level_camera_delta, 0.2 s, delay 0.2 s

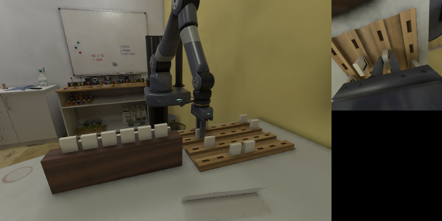R 146 309 596, 0 100 0, -27 0 96, 21. Base. Camera 359, -1 32 95, 100 3 0

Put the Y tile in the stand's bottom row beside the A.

R500500500500500500479
